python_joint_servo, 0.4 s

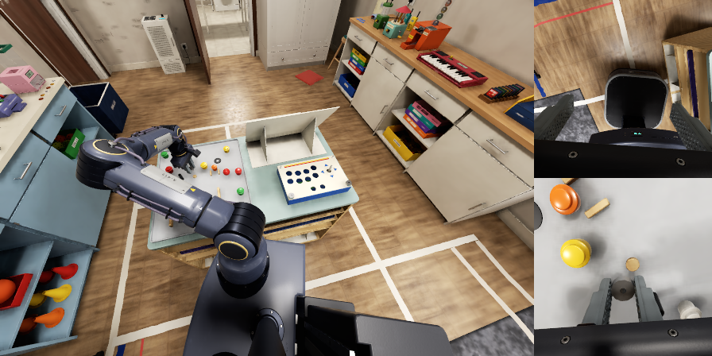R joints 4 64 -75 84 59 59 105, 409 -541 51, 0 -1 -100, 11 99 -1, 25. L joints -23 16 2 87 -19 86 28, 425 131 376, 0 0 -100, 0 -100 0, 110. Torso joints 474. Base. Head -83 57. Camera -18 -71 755, 6 -55 -83, -99 -12 0
right.servo_j([0.078, 1.121, -1.305, 1.459, 1.031, 1.029, 1.837])
right.gripper.move(0.025)
left.servo_j([-0.404, 0.287, 0.033, 1.512, -0.326, 1.501, 0.486])
left.gripper.move(0.110)
torso.move(0.474)
base.move(0.000, 0.000, 0.000)
head.move(-1.451, 0.986)

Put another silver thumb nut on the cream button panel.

right.servo_j([-0.047, 0.940, -1.318, 1.846, 1.003, 0.859, 1.347])
right.gripper.move(0.000)
head.move(-1.449, 0.986)
